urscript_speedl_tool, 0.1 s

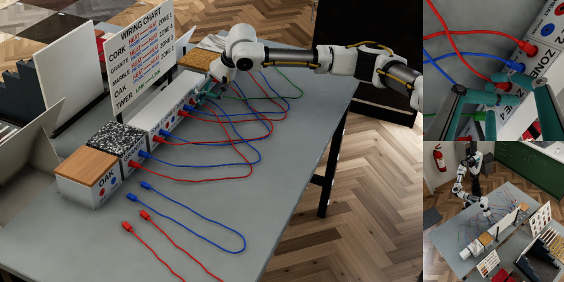R -34 891 1321, -43 88 20, -79 -47 38, 22, tips 0 37 173, 7 -2 198, -7 -2 198. Base. Camera 936, 0 62 78, 100 0 0

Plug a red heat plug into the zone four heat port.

speedl(in_tool([0.000, 0.008, -0.001, 0.00, 0.00, 0.00]), a=5)
rq_move(224)
set_thumb([0.000, 0.000, 0.000])
set_index([-0.006, 0.032, 0.007])
set_middle([0.021, 0.030, 0.006])
set_base([0.000, 0.000, 0.00])
